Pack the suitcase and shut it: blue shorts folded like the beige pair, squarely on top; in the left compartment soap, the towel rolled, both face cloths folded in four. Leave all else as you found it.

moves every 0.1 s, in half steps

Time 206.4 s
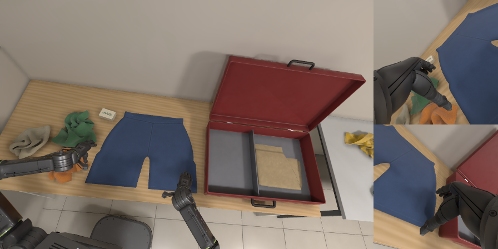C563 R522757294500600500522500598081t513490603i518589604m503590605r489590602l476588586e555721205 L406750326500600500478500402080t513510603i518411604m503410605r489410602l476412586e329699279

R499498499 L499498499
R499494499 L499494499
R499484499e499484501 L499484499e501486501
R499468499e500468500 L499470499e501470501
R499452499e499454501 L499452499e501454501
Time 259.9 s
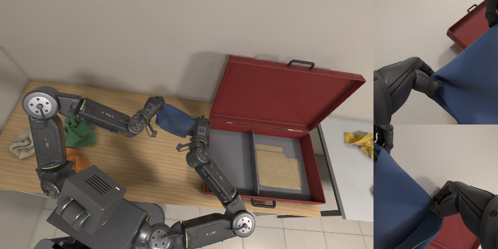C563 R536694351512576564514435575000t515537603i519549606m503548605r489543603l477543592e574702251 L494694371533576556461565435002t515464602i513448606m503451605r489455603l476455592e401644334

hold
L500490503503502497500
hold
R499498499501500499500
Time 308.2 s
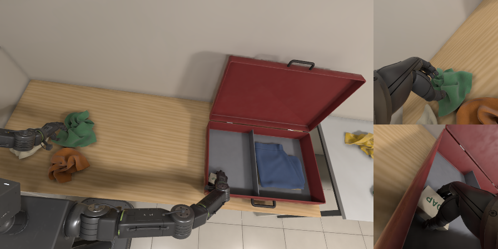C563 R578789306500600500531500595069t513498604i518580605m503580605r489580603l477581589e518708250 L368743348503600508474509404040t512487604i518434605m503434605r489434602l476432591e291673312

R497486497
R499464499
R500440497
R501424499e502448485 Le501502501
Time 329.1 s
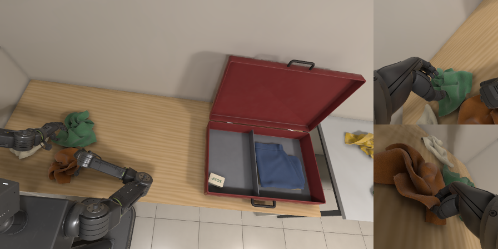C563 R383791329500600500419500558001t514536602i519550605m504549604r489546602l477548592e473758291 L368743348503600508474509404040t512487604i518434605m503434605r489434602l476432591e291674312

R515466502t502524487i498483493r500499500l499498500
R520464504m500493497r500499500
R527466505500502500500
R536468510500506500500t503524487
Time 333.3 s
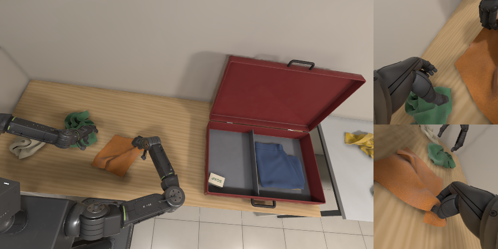C563 R461781348500600500410500544001t513536602i514550605m503549605r489544602l476546592e510729271 L399764354500600500461500408063t512499604i518422605m503423605r489422602l476421590e322685331

Rl500499500
hold
hold
hold
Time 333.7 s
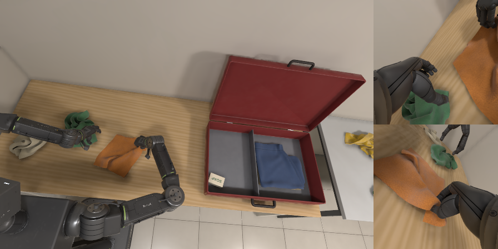C563 R463782349499600500408500540001t513536602i514550605m503549605r489544602l476545592e509729272 L401766355500600500460500409063t512499604i518422605m503423605r489422602l476421590e324686332

hold
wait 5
R497498500 L497500500
R494498500 L494500500 B500499500
R492498500 L492500500 B500497500
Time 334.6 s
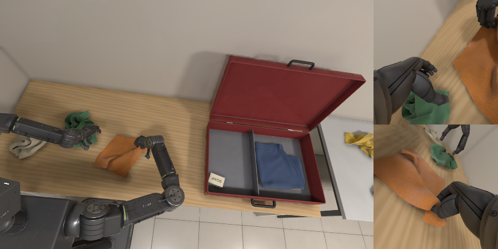C563 R463782349500600500409500540001t513536602i514550605m503549605r489544602l477545592e510729272 L401766355500600500460500408063t512499604i518422605m503423605r489422602l476421590e324686332

R490500498 L489498500e497492497 B499496500
R489500500 L489498500e494492497 B499495500
R486498499 L486498499 B499495500
R483498502 L482498501 B499494500
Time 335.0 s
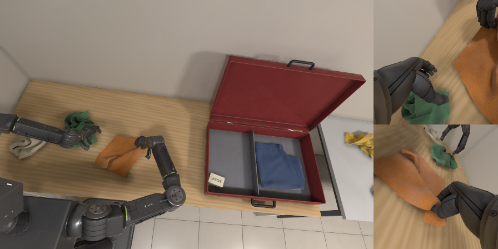C563 R464782348500600500409500540001t513536602i514550605m503549605r489544602l477545592e511730272 L401766355500600500460500408063t512499604i518422605m503423605r489422602l476421590e325685331

R480498502 L479500503 B499493500
R479498503e495500513 L479498503 B499492500
R477498502 L479500503 B499491500
R476498503 L476498503 B499490500
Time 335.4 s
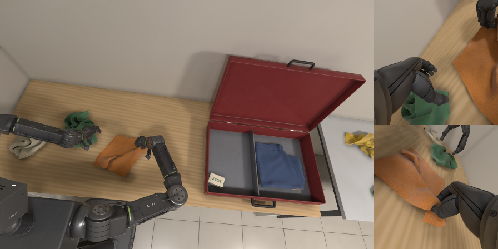C563 R464782349500600500409500540001t513536602i514550605m503549605r489544602l477545592e514730273 L401766355500600500460500409063t512499604i518422605m503423605r489422602l476421590e326685329

R473498503 L473498503 B499490500
R470498503 L470498503 B498489500
R467498503 L469500504 B498488500
R467498503 L466498504 B498487501
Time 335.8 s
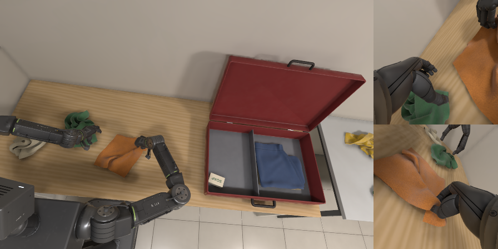C563 R464782348500600500409500540001t513536602i514550605m503549605r489544602l477545592e517731274 L402766355500600500460500408063t512499604i518422605m503423605r489422602l476421590e326685327

R466498504 L466498504 B498487500
R464498506 L464500506 B498487500
R462498506 L463500504e474494489 B498486500
R462498506 L462500506 B498485500
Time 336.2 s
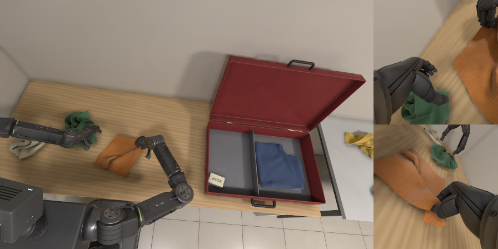C563 R464782348500600500409500540001t513536602i514550605m503549605r489544602l477545592e520733276 L402766355500600500460500408063t512499604i518422605m503423605r489422602l476421590e326685324

R462498506 L460498507 B498485500
R462498506 L460498507 B498484500
R457498507 L457498507 B498484500
R457498507 L457500507 B498483500
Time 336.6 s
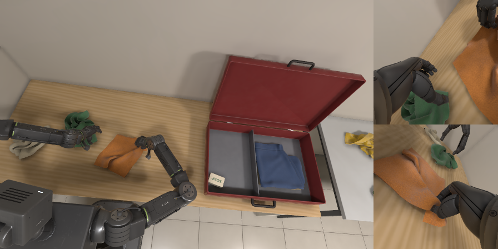C563 R464782348500600500409500540001t513536602i514550605m503549605r489544602l477545592e524735278 L402766355500600500460500408063t512499604i518422605m503423605r489422602l476421590e328684321

R454498507 L454500507 B498483500
R454498507 L454500507 B498483501
R454498507 L454498507e470494482 B497483501
R454498507 L454498507 B497482500
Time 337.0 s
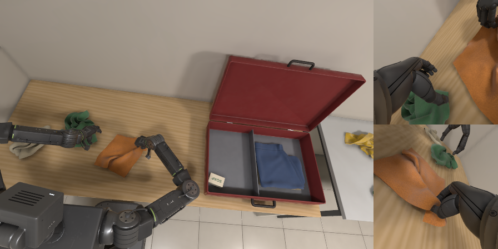C563 R464782348500600500408500540001t513536602i514550605m503549605r489544602l477545592e528737280 L402766355500600500460500408063t512499604i518422605m503423605r489422602l476421590e329684316

R454498507 L454498507 B498482500
R454500507 L457498507 B498482500
R454500509 L454500509 B497482500
R453498508 L453500508 B497482500
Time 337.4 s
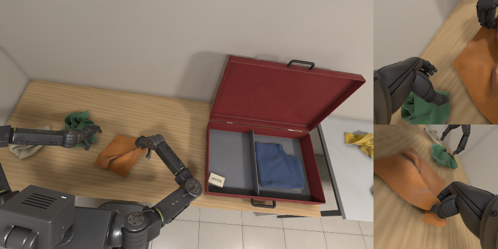C563 R464783348500600500408500540001t513536602i514550605m503549605r489544602l477545592e531739282 L402766355500600500460500408063t512499604i518422605m503423605r489422602l476421590e331683311

R453496505 L453498505 B498483500
R454498507 L454498507 B498483500
R454500507 L454500507e480492481 B498482500
R457500507 L456500508e480492481 B497482500
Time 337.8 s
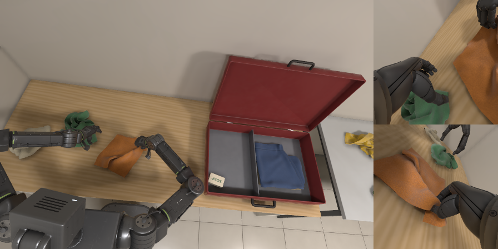C563 R464782348500600500408500540001t513536602i514550605m503549605r489544602l477545592e534740285 L402766355500600500460500408063t512499604i518422605m503423605r489422602l476421590e333683306

R457498507 L457498507 B497483500
R459498505 L457498507500500500500 B498484501
R456498505 L457498507 B498484501
R457498507 L457500510 B498484500
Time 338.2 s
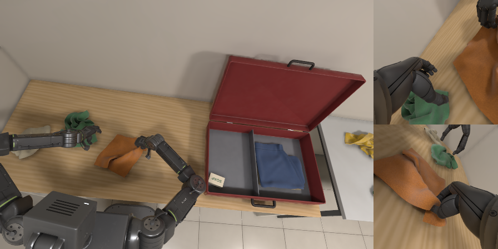C563 R464782348500600500408500540001t513536602i514550605m503549605r489544602l477545592e536742287 L401766355500600500460500408063t512499604i518422605m503423605r489422602l476421590e336683301

R460498507 L460498507 B498484500
R462498506 L462498506 B498484500
R462498506 L463498504 B498485500
R463498504 L463498504 B498486500
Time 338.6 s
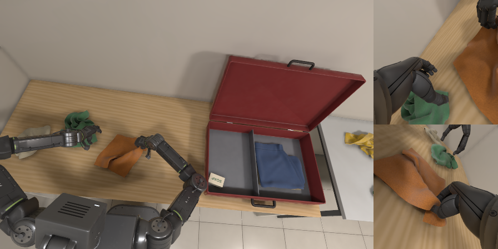C563 R464782348500600500408500540001t513536602i514550605m503549605r489544602l477545592e538743289 L402766355500600500460500408063t512499604i518422605m503423605r489422602l476421590e340683296

R464498506 L464498506 B498487500
R466498504 L467500506e493492490 B498487500
R469498504 L469498504 B498488500
R472498504 L472498504 B498488500
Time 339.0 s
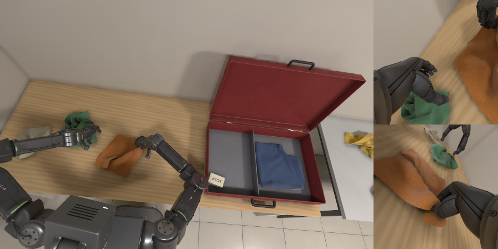C563 R464782348500600500408500540001t513536602i514550605m503549605r489544602l477545592e539743290 L401766355500600500460500408063t512499604i518422605m503423605r489422602l476421590e343682292

R473498503 L473498503 B499489500
R473498503 L476498503 B499490500
R476500503 L476500503 B499491500
R477500502 L477500502 B498491500
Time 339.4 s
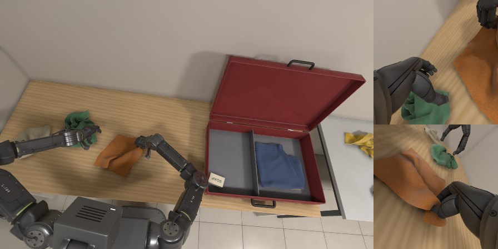C563 R463782349500600500408500540001t513536602i514550605m503549605r489544602l477545592e540744291 L401766355500600500460500408063t512499604i518422605m503423605r489422602l476421590e346681290

R482498501 L480498502 B499492500
R483498499 L483498502 B499493500
R484498501 L486498502 B499494500
R486500502 L486500502 B499495501
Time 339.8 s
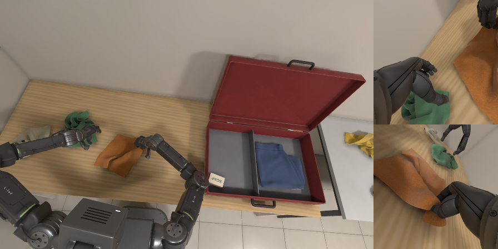C563 R463782348500600500408500540001t513536602i514550605m503549605r489544602l477545592e541744292 L401766355500600500460500408063t512499604i518422605m503423605r489422602l476421590e348682288

R490498501 L489498500 B500496501
R492498500 L490498498 B500497500
R494498500 B500498499
R496498498 L496498498 B499498500
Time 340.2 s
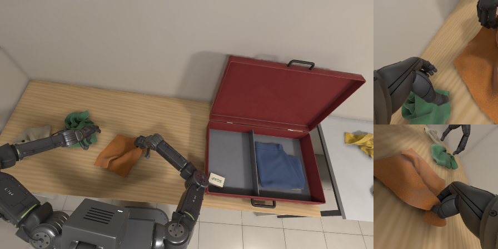C563 R463782349500600500408500540001t513536602i514550605m503549605r489544602l477545592e541744292 L401766355500600500460500408063t512499604i518422605m503423605r489422602l476421590e348683287

L499498499
hold
hold
hold
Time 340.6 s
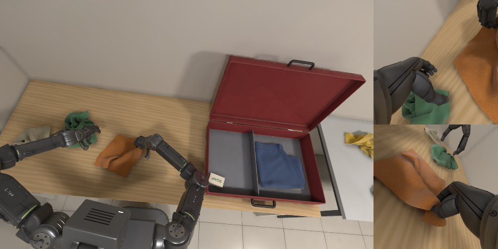C563 R463782348500600500408500540001t513536602i514550605m503549605r489544602l477545592e541744292 L400766355500600500460500408063t512499604i518422605m503423605r489422602l476421590e348683286

L524506473500486500500t500502500i500499500m500498500r500498500l500498499e492526497
L546512450500474500500i500498500e486552497
L564516430500462500500e489568502
L568516426501458501500e495566513
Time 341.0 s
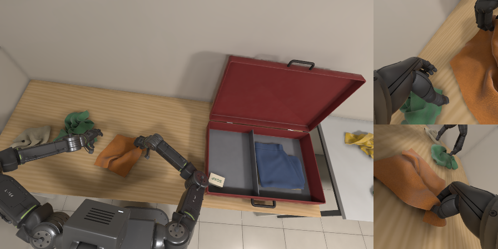C563 R463782348500600500408500540001t513536602i514550605m503549605r489544602l477545592e541744292 L406768349500600499470499405067t512500604i518421605m503421605r489420602l477421590e346689285

L570516425503456500500e510564526
L572516425501456499500e522552539
L572518425501456499500
L571518424501456499500e561528569
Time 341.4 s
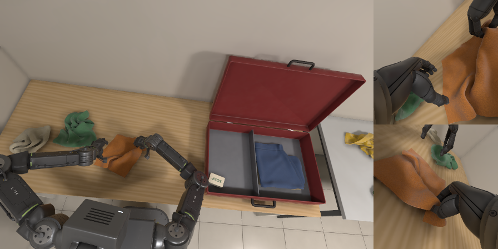C563 R463782348500600500408500540001t513536602i514550605m503549605r489544602l477545592e541744292 L417771337500600500495500400067t512500604i518421605m503421605r489420602l477421590e349698291

L573520422500458500500e577514581
L575520422499458499500e620464601
L571522426499458501500e667422610
L562524435499458501500e697404599
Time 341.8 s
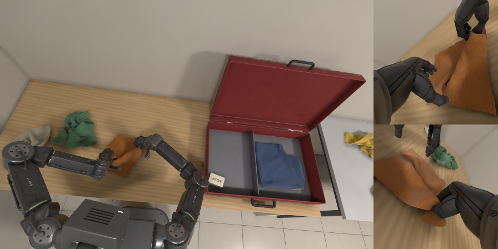C563 R463782348500600500408500540001t513536602i514550605m503549605r489544602l477545592e541744292 L429775325501600500518499402067t512500604i518421605m503421605r489420602l477421590e366695306

L546530447501460504500e687420576
L536536459501462504500e664456551
L527544470500466503500e633490532
L522546477499468501500e604510521
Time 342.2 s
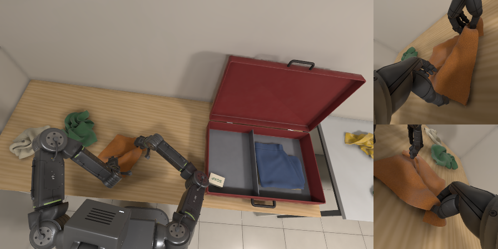C563 R463782348500600500408500540001t513536602i514550605m503549605r489544602l477545592e541744292 L436780317500600500539500408067t512500604i518421605m503421605r489420602l477421590e394686316

L516534485500478500500e569510513
Le538508506
hold
hold
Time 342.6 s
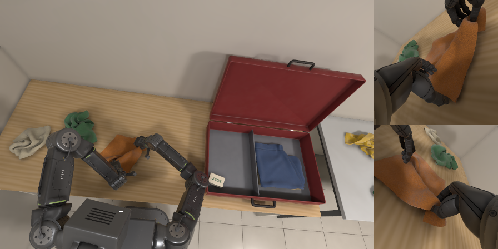C563 R463782348500600500408500540001t513536602i514550605m503549605r489544602l477545592e541744292 L438785316500600500548500412067t512500604i518421605m503421605r489420602l477421590e402688317

hold
L499512501
L498524504
L498532504
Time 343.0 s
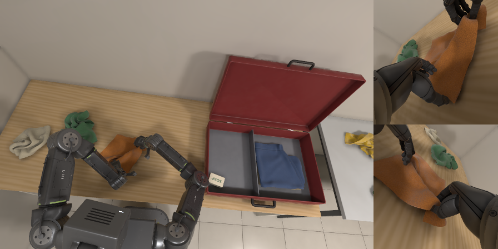C563 R463782348500600500408500540001t513536602i514550605m503549605r489544602l477545592e541744292 L438787316500600500548500412067t512500604i518421605m503421605r489420602l477421590e403689317

L498534504
L500528503500500500500
L500522500
L501518499
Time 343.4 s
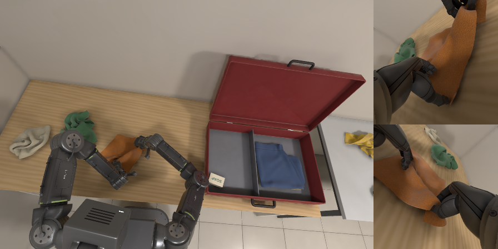C563 R463782348500600500408500540001t513536602i514550605m503549605r489544602l477545592e541744292 L438792317500600500548500412067t512500604i518421605m503421605r489420602l477421590e403693318

L501514499
L499510499
L499504499
hold
Lt501501501
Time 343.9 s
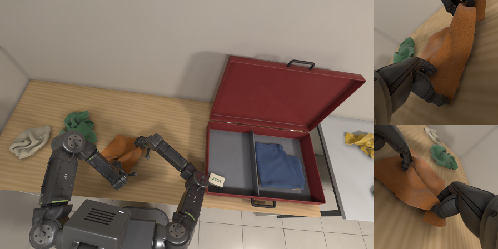C563 R463782348500600500408500540001t513536602i514550605m503549605r489544602l477545592e541744292 L438793317500600500548500412067t512501604i518421605m503421605r489420602l477421590e404695318

hold
hold
Lr500504500l500502501
Lt500487501i500506501m500504501r500506500l500503501
L499504499t501474499i500513501m500508500
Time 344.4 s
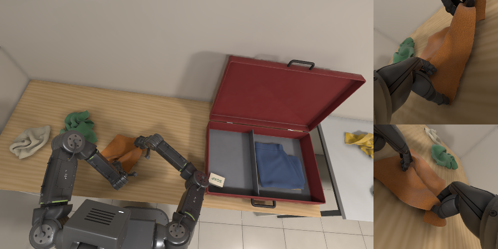C563 R463782348500600500408500540001t513536602i514550605m503549605r489544602l477545592e541744292 L438793317500600500548500412066t513500605i518421606m503421605r489423602l477423591e404695318

Lt502464496i499518500m500510500
Lt502470494i499516499m500509499r500502500l500501500
Lt502477492i500519496m500514498r500507500l500506500
Lt500493497i500515497m500514499r500512500l500512500
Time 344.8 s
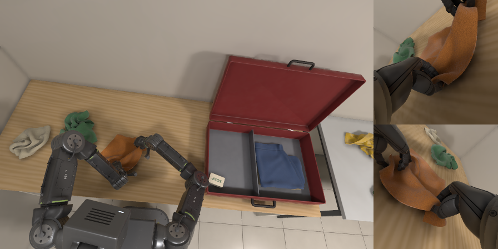C563 R463782348500600500408500540001t513536602i514550605m503549605r489544602l477545592e541744292 L438793317500600501548501412017t514465600i517438605m503433604r489428602l477426592e404695318

Lt499502500i500510498r500511500l499511501
Lt499510504i500500501m500502501l500506500
Lt498519504i500491501m500493501r500498500l500497500
Lt499524504i500486502m500489502r500493500l500492500
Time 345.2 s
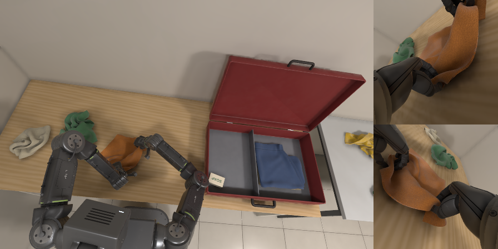C563 R463782348500600500408500540001t513536602i514550605m503549605r489544602l477545592e541744292 L438793317500600500548500412015t513471602i517444604m503441604r489438602l477436592e404695318

Lt499522502i500485501m500489501
Lt500518501i501487501m500490501r500495500l500496500
Lt500513500i501490500m500493501
Li501492500m500495501
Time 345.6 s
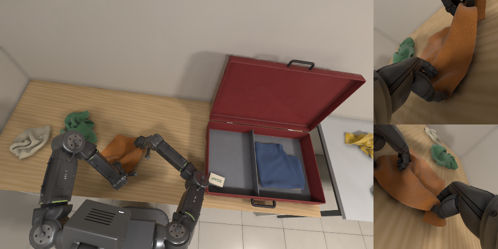C563 R463782348500600500408500540001t513536602i514550605m503549605r489544602l477545592e541744292 L438793317500600500548500412050t512493604i518431605m503430605r489430602l476429592e404695318

Lt500498500i500501500m500501501r500503500l500502500
Lt500491500i500504500m500501500r500505500l500505500
Lt501477498i500511500m500505500
Lt502467493i499517498m500508499
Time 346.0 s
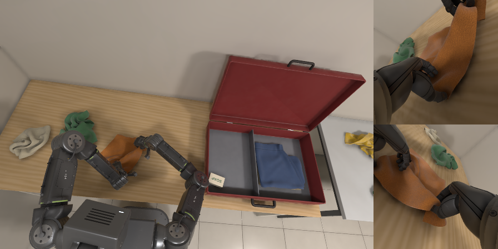C563 R463782348500600500408500540001t513536602i514550605m503549605r489544602l477545592e541744292 L438793317500600500548500412045t512488604i518431605m503431605r489434602l477433592e404695318

Lt503467491i499519497m500510499r500503500l500503500
Lt503475491i500518496m500512498r500507500l500507500
Lt501492498i500510498m500509499r500509500l500509500
Lt500501501i500506499r500509500l500509500
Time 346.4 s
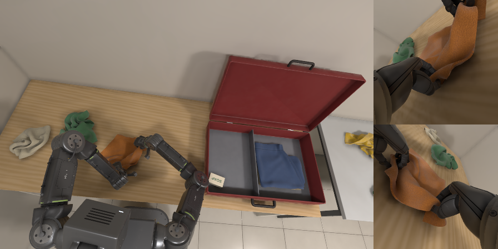C563 R463782348500600500408500540001t513536602i514550605m503549605r489544602l477545592e541744292 L438793317500600500548500412004t515461598i517446604m503443603r489441602l476439592e404695318

Lt499504503i500504500m500504501r500507500l500507500
Lt499499501i500507499m500504501r500506500
Lt499498500m500503500l501503500
Lt501487495i500512497m500506499r500504500l501503500
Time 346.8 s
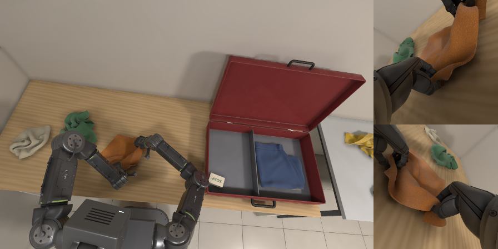C563 R463782348500600500408500540001t513536602i514550605m503549605r489544602l477545592e541744292 L438793317500600500548500412003t515464601i517448604m503447604r489448603l477447592e403695318

Lt501485493i500513496m500506498r500503500l500503500
Lt501483491i499515495m500507498r500503500l500503500
Lt501481490i499516494m501507498r500504499l500503500
hold
Lt502481490m501507498l500502500
L500502497t502480489i499517493r500503500l500502500
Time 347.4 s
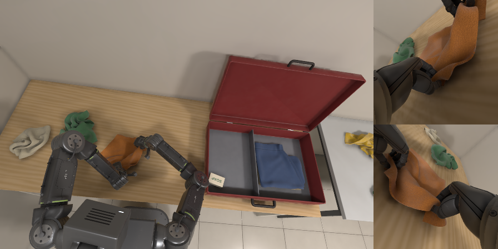C563 R463782348500600500408500540001t513536602i514550605m503549605r489544602l477545592e541744292 L438793317500600500548500412001t515463601i518449605m504450604r489452602l477451592e403695318

Lm500507497
Li499518493
Lm500507497
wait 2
R509490495500506500500 L499486499500504500500l500501500
R519482491500514500500 L501470501500508500500t502479489e494468497
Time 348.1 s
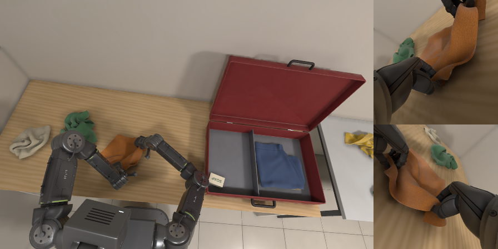C563 R464782348500600500409500541001t513536602i514550605m503549605r489544602l477545592e541744292 L438792317500600500547500412000t514463601i516449605m503451604r489454603l477453592e403695318

R527476488500518500500 L501456504500512500500e492452494
R530472486500520500500 L505450506500514500500m501507497r501502500
R536470486500520500500 L508448506500514500500i501519493
R539468486500522500500 L512446510500516500500m500508497
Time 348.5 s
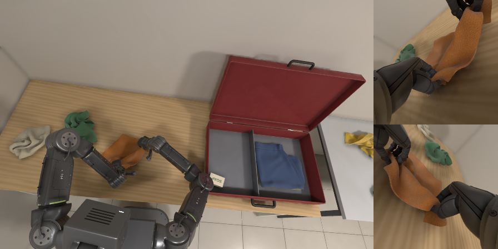C563 R469777346500600500414500551001t512536602i514550605m503549605r489544602l477545592e546743290 L439784318500600500540500408000t515463601i518449606m504451605r490454603l477454592e402687317

R546466485501522501500t504525486 L516446512503520500500t502479488r500502499l500501500
R553464484503524503500 L524444514504524502500t501478488i498519492m500508497
R562458484504524504500 L531444513507528502500i497519492e506448486
R564456484505526506500 L536444516508530500500m501508497e508446485
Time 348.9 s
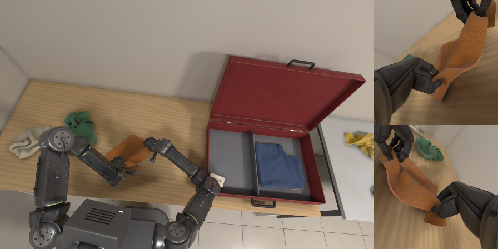C563 R477771344498600502422497562001t512536602i514550605m503549605r489544602l477545592e554742285 L443776321499600503527503404000t517463602i520449606m504452605r489455603l477454592e401679315

R569454483505526506500 L540444517508532500500t500477487r500502499l500501500
R569454483505526506500 L540444517508532500500i497520492
R571454483505526506500 L540442517508530500500m500508496r500502500
R571454483505526506500 L540442517508530500500
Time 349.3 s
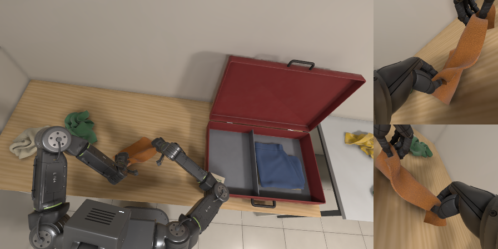C563 R489764342495600506432492573001t511536602i514550605m503549605r489544602l477545592e563739278 L450766324500600507510507401000t516463602i518449606m504452605r489456602l477455592e402671312

R570454482505526506500 L542442519508530500500m500508496e489466483
R569452483506524503500 L542442519508532500500e479476486
R567452484506524503500 L542442519508532500500i499521491e479478486
R566450489507524505500 L542442519508530500500
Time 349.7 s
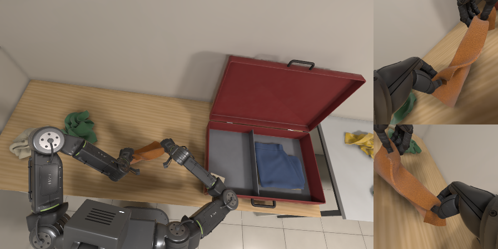C563 R500756339493599510443488581001t511536602i514550605m503550605r489544602l477545592e572735271 L457757327501599512492512401000t515463602i515449606m503453605r489457602l477455592e400666310

R564448490507524505500 L540442520510528499500
R563446491508522506500 L543442520511526498500t502477487
R558444492510520505500 L543442520512524495500
R555442495510518505500 L543440520512524495500e497472481
